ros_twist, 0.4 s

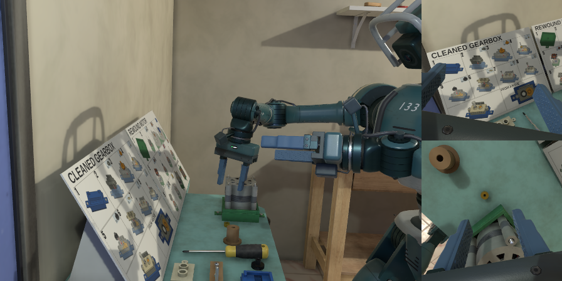R 504 -109 125, 13 -1 -99, 84 -53 11, 51. L 476 220 297, 89 -45 -7, -44 -81 -38, 110. Base. Camera 670 921 453, -10 -98 -20, -99 9 4

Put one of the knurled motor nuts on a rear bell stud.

right_twist: {linear: {x: 0.009, y: 0.018, z: -0.158}, angular: {x: -0.39, y: 0.39, z: 0.96}}
right_gripper: {position: 0.030}
left_twist: {linear: {x: 0.000, y: 0.000, z: 0.000}, angular: {x: 0.00, y: 0.00, z: 0.00}}
left_gripper: {position: 0.110}
cmd_vel: {linear: {x: 0.000, y: 0.000}, angular: {z: 0.000}}
